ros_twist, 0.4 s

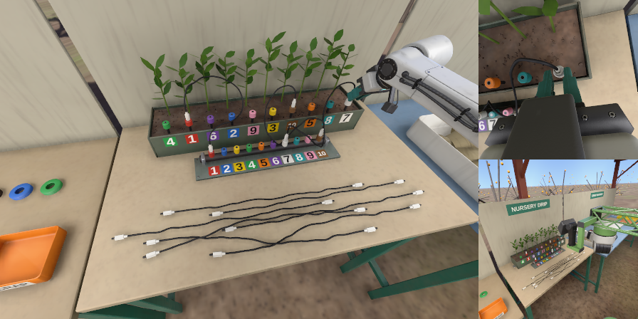R 1024 -327 156, 59 0 -81, -1 -100 0, 19. Base. Head -12 50. Camera 518 179 537, 63 -13 -77, -21 -98 0

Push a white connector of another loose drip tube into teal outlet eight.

twist: {linear: {x: -0.106, y: 0.001, z: 0.120}, angular: {x: -0.23, y: 0.23, z: 0.22}}
gripper: {position: 0.019}
cmd_vel: {linear: {x: 0.000, y: 0.000}, angular: {z: 0.000}}
head: {pan: 0.00, tilt: 0.00}
